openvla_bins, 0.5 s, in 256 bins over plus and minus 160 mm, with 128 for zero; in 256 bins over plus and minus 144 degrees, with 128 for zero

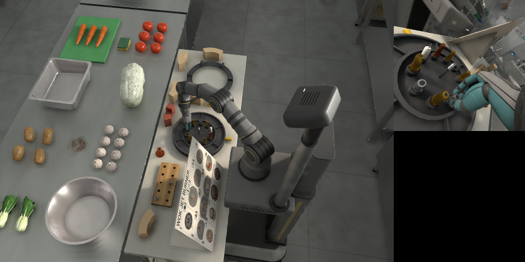R -46 -26 1829, 1 56 83, 6 83 -56, 10, tips 12 27 105, 18 50 105, 3 48 105. Base. Camera 1560, -1 -56 -83

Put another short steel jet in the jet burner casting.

128 129 129 128 128 128 42 128 122 129 128 133 129 128 131 128 128 128 128
